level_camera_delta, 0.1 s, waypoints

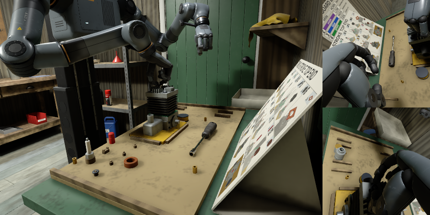R -10 122 775, -4 100 3, 86 2 51, 3, tips 17 31 108, 25 58 109, 6 44 64, -13 42 57. L 174 17 891, 0 100 0, -2 0 100, 10, tips 18 -28 107, 26 -65 109, 6 -44 75, -13 -40 67. Base. Camera 301, -1 26 96, 100 5 0

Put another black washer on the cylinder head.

R501502500500500499497t501507498i500494497m500500500r500500501 L500501500500500500501t500500500i500500500m500500500r500501500 B500500500
